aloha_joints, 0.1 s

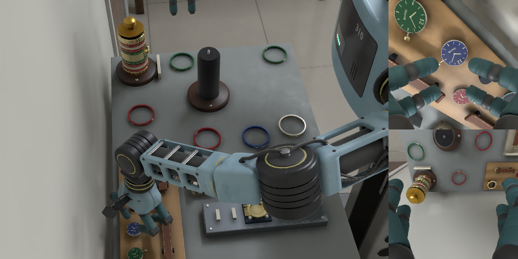R joints -55 142 84 91 -62 105 145, 451 -160 363, 0 0 -100, 0 100 0, 112, tips 19 -66 131, 19 66 131, -19 66 131, -19 -66 131. L joints 94 28 -117 72 -84 67 -6, 576 193 35, 7 6 -100, 66 -76 0, 28, tips 19 22 109, 19 -22 109, -19 -22 109, -19 22 109. Torso joints 711. Base. Camera 508 799 1057, -5 -64 -77, -99 10 -2
[1.642, 0.494, -2.034, 1.258, -1.469, 1.168, -0.108, 0.25, 0.019, 0.022, 0.109, 0.019, -0.022, 0.109, -0.019, -0.022, 0.109, -0.019, 0.022, 0.109, -0.955, 2.474, 1.471, 1.588, -1.076, 1.839, 2.536, 1.00, 0.019, -0.066, 0.131, 0.019, 0.066, 0.131, -0.019, 0.066, 0.131, -0.019, -0.066, 0.131, 0.711, 0.000, 0.000, 0.000]

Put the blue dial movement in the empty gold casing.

[1.626, 0.485, -2.037, 1.245, -1.474, 1.156, -0.108, 0.25, 0.019, 0.022, 0.109, 0.019, -0.022, 0.109, -0.019, -0.022, 0.109, -0.019, 0.022, 0.109, -0.955, 2.474, 1.471, 1.588, -1.076, 1.839, 2.536, 1.00, 0.019, -0.066, 0.131, 0.019, 0.066, 0.131, -0.019, 0.066, 0.131, -0.019, -0.066, 0.131, 0.711, 0.000, 0.000, 0.000]
